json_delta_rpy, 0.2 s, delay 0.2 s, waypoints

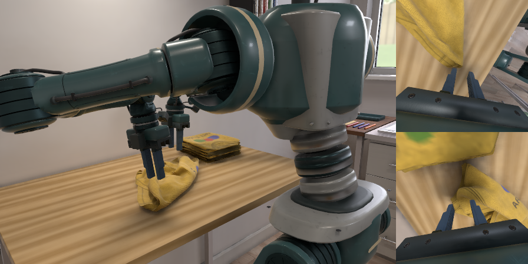R 544 -47 873, 0 5 -100, -100 -2 0, 38. L 292 204 902, -13 -7 -99, -97 -18 14, 26. Base. Camera -342 607 1186, 74 -64 -23, -66 -75 -2

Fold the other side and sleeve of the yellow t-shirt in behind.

{"right": {"position": {"x": -1.4, "y": 3.4, "z": -12.8}, "rotation": {"roll": 0.4, "pitch": 1.1, "yaw": -0.1}}, "left": {"position": {"x": 18.1, "y": 6.8, "z": 34.6}, "rotation": {"roll": 0.1, "pitch": -1.1, "yaw": 11.2}}, "base": {"forward": 0.0, "left": -0.1, "turn_left": 0.0}}
